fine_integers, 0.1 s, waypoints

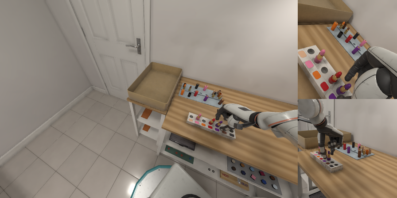R 501 127 69, 2 1 -100, 72 69 3, 25, tips 22 35 177, 22 99 178, 9 62 103, -14 57 90, -30 55 83. Base. Camera -5 213 611, 46 48 -75, 72 -70 0
50062,12724,6888,12269,28734,361,2458,2163,3453,17682,2183,9862,17818,871,6220,10253,-1404,5728,8964,-3011,5518,8340,0,0,0

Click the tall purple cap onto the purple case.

50060,12723,8386,12271,28731,366,2447,2185,3535,17635,2210,9804,17784,872,6210,10424,-1403,5723,9181,-2969,5543,8394,4,-13,-1
